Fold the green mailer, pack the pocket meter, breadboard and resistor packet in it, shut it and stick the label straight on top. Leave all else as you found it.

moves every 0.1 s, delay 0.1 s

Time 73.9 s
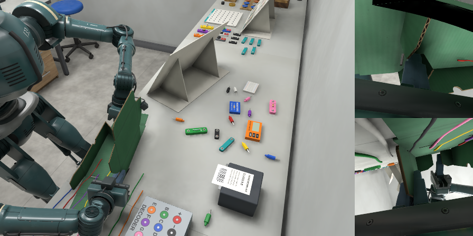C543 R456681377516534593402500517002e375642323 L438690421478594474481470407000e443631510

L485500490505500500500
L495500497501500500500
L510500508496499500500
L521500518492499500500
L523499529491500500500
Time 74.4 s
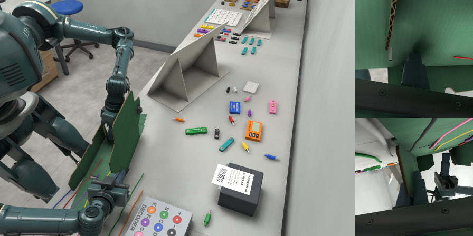C543 R456681377516534593401500517002e375643323 L437690421478594475482471406000e443630508

L518497534491500499500
L511494533493499499500
L506493528495499500500
L502494517
hold
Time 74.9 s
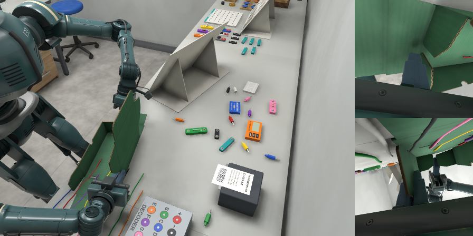C543 R456681377516534593402500517002e375643323 L444687436479590462483459411000e437631528

hold
hold
hold
R500503500501500500500
R501501498503500499500 L501499502498500500500
R501500498504500499500 L500494515490498498500
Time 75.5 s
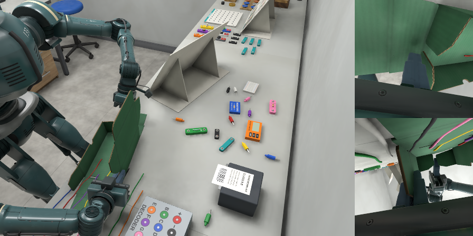C543 R456681377516534593401500517002e375643323 L444687437479590462483459411000e437631530

R500500498504501499500 L499488531481495497500e467496555
R500499499504500499500 L500485546477494496500
R500499499505500499500e499510505 L502487553479495497500
R500500499504500499500 L505500554487497498500
L507513550
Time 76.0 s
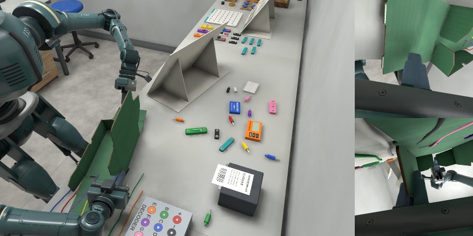C543 R456681375516527595401500517002e375646325 L445681457488575434487433427000e414627560

L505523525
L500526497
L497517476
L497502470
R500503501499501500500 L501485473500499499500
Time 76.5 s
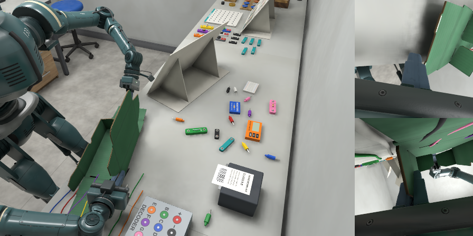C543 R456680375516526595401500517002e375646325 L446690462488573433487432428000e413630560

R500504502498501500500 L504474479501498498500
R500503505498500500500 L508469480503497496500
R500503506498499500500 L509470479505496494500e518490487
R500504506498499500500 L510472476509495492500e524487482
R499504505498499501500 L510474474512494490500
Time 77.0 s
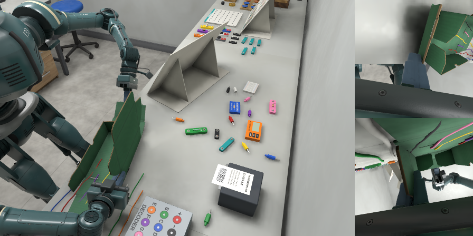C543 R457681375517532593402500518002e375644324 L448677450496577437486437424000e422627552

R499504504499499501500 L508478472514493487500
R499504503499499500500 L504481474514493487500
L502488484509495491500
R499504503
L501500500
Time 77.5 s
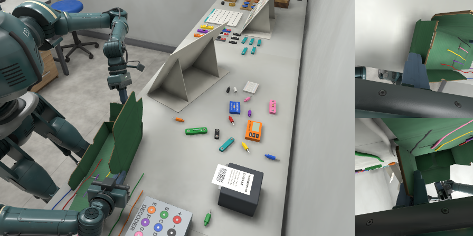C543 R457681376517533593402500518002e375644324 L451668439515587454484456412000e434622539

hold
L501500498501500498538
L507500493509498489500
L513500486517496479500
L513499478520495473500
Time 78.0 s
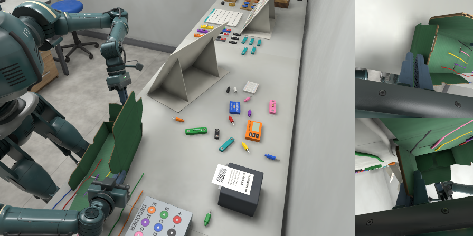C543 R457681376517534593402500518002e375644324 L452668438522588459483462409009e436622536

L511500474519496472500
L507505473514497474500e516495437
L504512475509498478500
L501520481504499488500
L498527488502499497500
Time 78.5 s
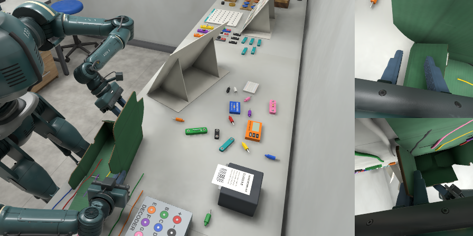C543 R457681376518534593402500519002e374644324 L456670426562577485479498402038e445619506

L498531497501500503500
L498532502501500504500
L498534506501500505500e497513505
L500530509
L502519507501500502500
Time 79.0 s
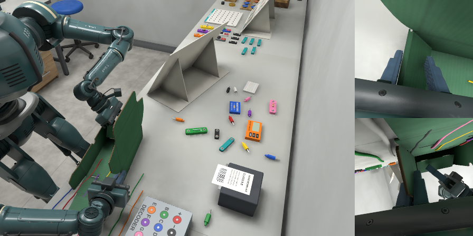C543 R457681376518534593402501518002e375644324 L455686424561578487480500402038e444628502

hold
hold
hold
L501501503501501501470
L502501504
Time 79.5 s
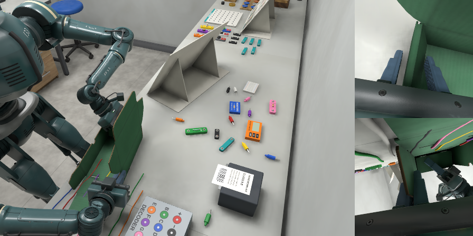C543 R457681376517534593402501518002e375644324 L455689425561578487480500402038e444629503

L504501503500501499500
L504500502500500498500
hold
L501501499
L501504499
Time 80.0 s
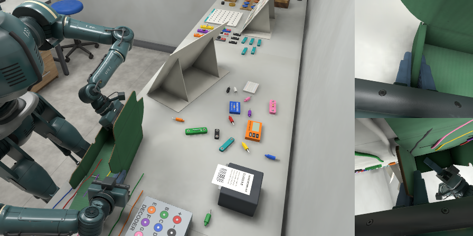C543 R457681376518533593402501518002e375644324 L456689426561578486478499402010e444629505

L501508499501500499497
L501511499
L501513499
L501515499
L501516499
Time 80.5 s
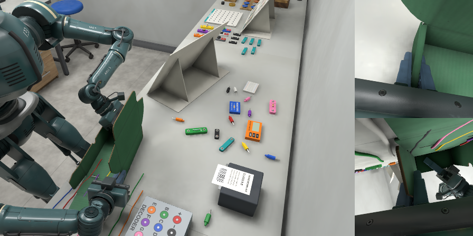C543 R457681376518534592402501519002e375644324 L456689426562577486478499402009e444629505

L501517499
hold
hold
L501512499501500501495
L501507499
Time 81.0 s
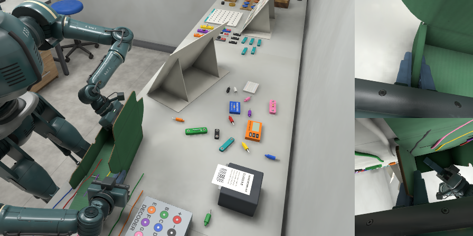C543 R457681376518534592402501519002e375644324 L456689426562577485478499402009e444630505

L501503499
L501499499
L501498499
L501497499501500501500
hold
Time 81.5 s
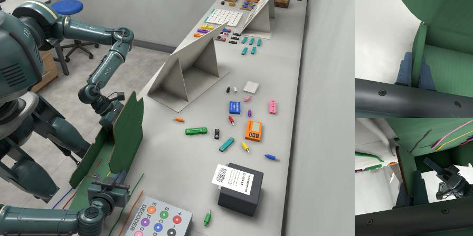C543 R457681376518533593402500519002e375644324 L456689426562577486478500402008e444629505

L500500499
L500504499e500499498
L500509499e500501497
L501511499
L500513500
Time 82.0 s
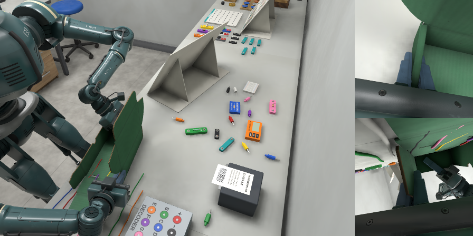C543 R457681376518534593402501519002e375644324 L456689426562577485478499402008e444629504

L500514500
L500516500
hold
hold
L501516499501500502509
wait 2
